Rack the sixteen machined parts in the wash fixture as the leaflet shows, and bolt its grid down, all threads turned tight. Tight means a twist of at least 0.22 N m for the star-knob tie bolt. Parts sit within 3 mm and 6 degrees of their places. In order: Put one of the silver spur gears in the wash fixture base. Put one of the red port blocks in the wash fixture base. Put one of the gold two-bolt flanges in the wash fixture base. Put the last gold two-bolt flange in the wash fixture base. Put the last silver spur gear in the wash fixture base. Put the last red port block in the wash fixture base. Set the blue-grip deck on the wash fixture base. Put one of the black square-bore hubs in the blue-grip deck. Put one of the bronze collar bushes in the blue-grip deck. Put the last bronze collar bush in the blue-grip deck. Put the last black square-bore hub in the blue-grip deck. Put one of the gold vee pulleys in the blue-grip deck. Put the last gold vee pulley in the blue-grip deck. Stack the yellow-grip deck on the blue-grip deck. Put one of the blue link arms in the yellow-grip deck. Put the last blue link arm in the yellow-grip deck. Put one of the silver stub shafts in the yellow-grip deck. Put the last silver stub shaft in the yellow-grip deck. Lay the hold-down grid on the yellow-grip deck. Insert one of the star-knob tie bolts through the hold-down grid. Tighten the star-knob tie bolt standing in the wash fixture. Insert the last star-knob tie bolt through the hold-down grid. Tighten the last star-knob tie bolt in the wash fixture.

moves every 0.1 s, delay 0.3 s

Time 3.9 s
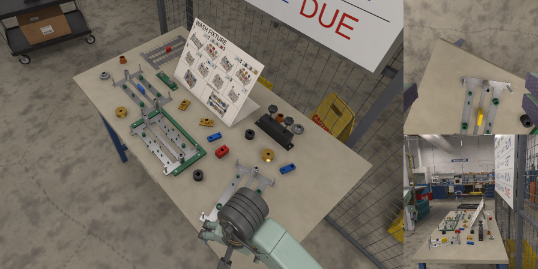C555 R519684293500600500409500541120e575660232

hold
R500497500
R500490500e500491500
R500482500e500482500
R499477500e500478500
R500477500e499479500
R500480500e500480500
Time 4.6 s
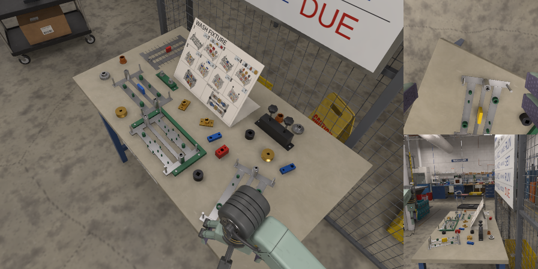C555 R519681293500600500409500541120e574658232

R500487500e502483500
hold
hold
hold
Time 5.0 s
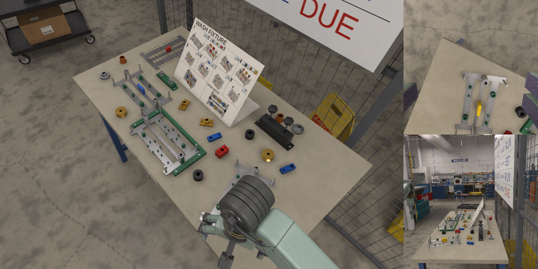C555 R518671293500600500409500541120e574648233

hold
hold
hold
R499500500
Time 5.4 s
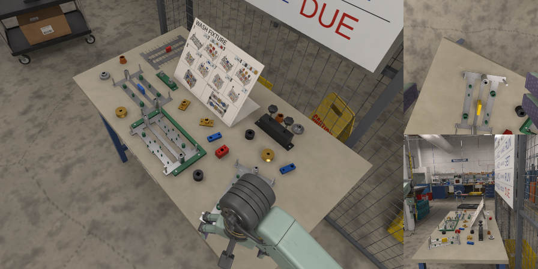C555 R519671293500600500409500541120e575646233

R497500501501500502500
R494500503502501503500
R492501504503501504500e501500498
R489501506504501505500e501500497
R486499507504502507500e501501498
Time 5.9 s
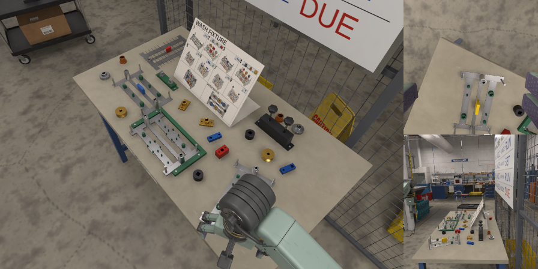C555 R518671294498600501409498541120e575647233

R483498508505502509500e502503498
R481498509506502510500e504504497
R478497510507503512500e504504497
R475494511507503513500e504504496
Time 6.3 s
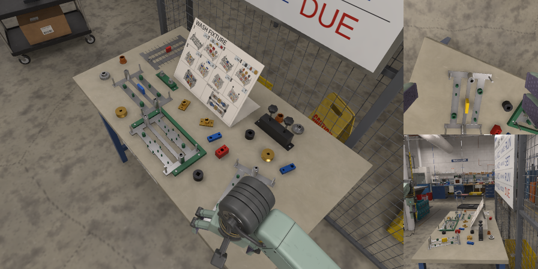C555 R512671296489599507411487543120e575647232

R473491511508503515500e504504496
R472489511508504516500e505505496
R471485511508504518500e506506496
R469481511508504520500e506507496
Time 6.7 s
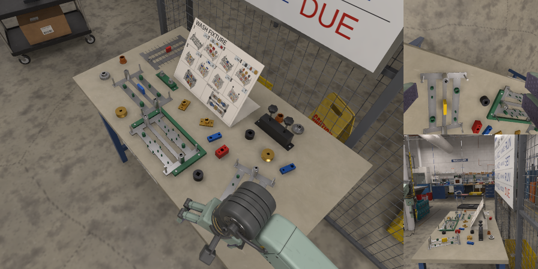C555 R502669301472594518416467544120e576648231

R469477510508505521500e506507495
R469472509508505523500e506507494
R470467507508504525500e506508494
R472463506508504526500e507509494
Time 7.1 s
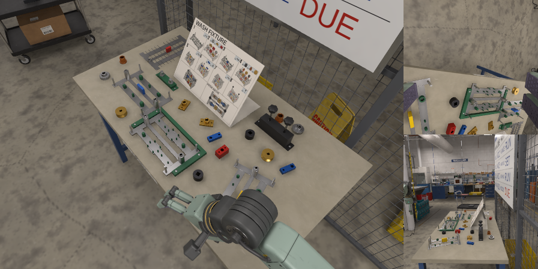C555 R489662306450581531432441544120e578650230

R474458504507505527500e507509494
R478453502507504528500e507508494
R483449500507504530500e507509494
R489446497506503531500e507510493
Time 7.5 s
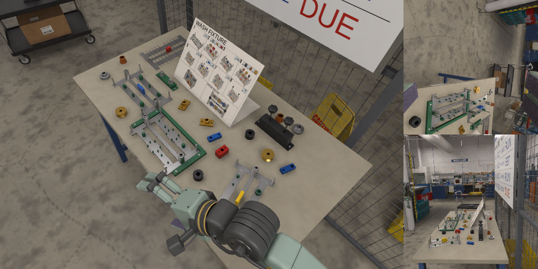C555 R476647309427554543462416540120e580652227

R494443494505502533500e506510493
R501442492505502533500e506510494
R507443489506502533500
R512446487506501532500
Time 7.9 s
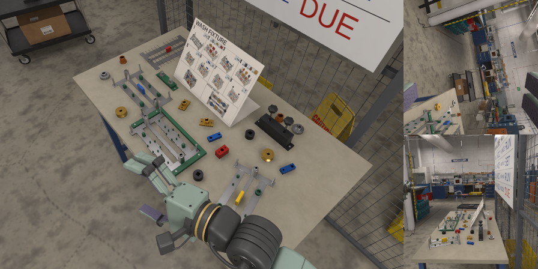C555 R469624308415513551505406533120e582655225

R515450484506500531500
R516458481507499529500
R514466479509499526500e502502496
R511473476511498523500e499497496
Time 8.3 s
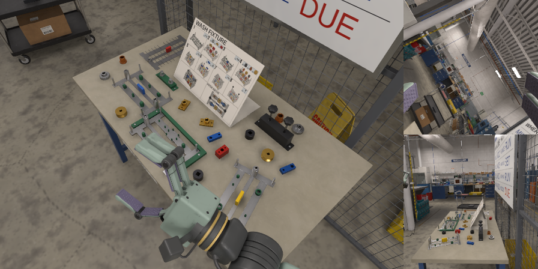C555 R472600303421468552550417525120e585658221

R507480470514497520500e498494496
R504485465516494518500e496492498
R503486461520491515500e495490501
R505486462522488510500e495491504
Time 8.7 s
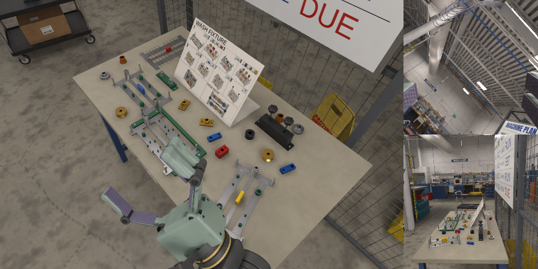C555 R478586294438435543576438516120e585658219

R508485467521487505500e496494507
R511486475519488500500e498498508
R513488483517489497500e499500508
R514492491515491494500e499501509
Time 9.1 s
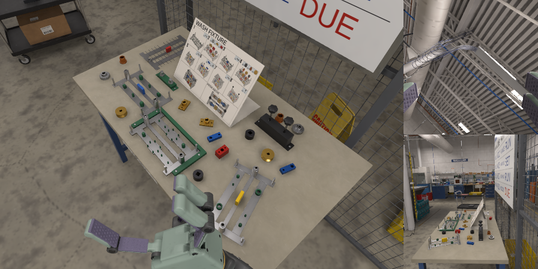C555 R480579277448416513585449512120e583654218

R513495496513493491500e499502509
R513500500511494489500e499502508
R511505503510495487500e499501508
R507509504509495485500e498499508
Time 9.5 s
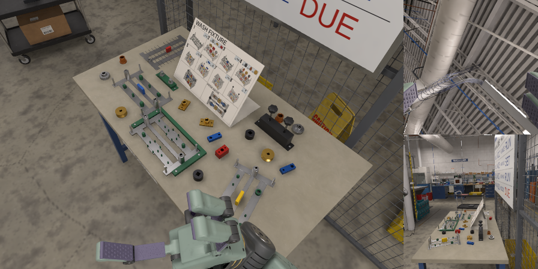C555 R486575271443419485580441511120e583654221

R505515504507495484500e497498508
R503521503506494482500e497498507
R502525501505493479500e496496507
R501530501503492477500e495494507
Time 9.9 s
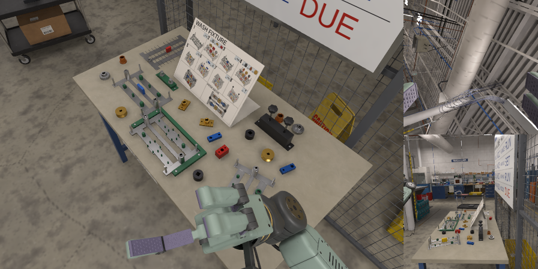C555 R490578272429436469565424508120e582654224

R501536499502491474500e494492506
R502539498501491473500e493491506
R504538497500492473500e493491506
R506537497499493474500e493492505
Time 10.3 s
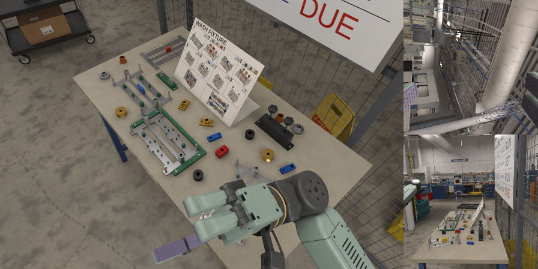C555 R491590272417464457536407509120e581653227

R508533498498494476500e493492504
R510530499498495477500e493492505
R511526499498496479500e494492504
R511523499497496481500e494493504
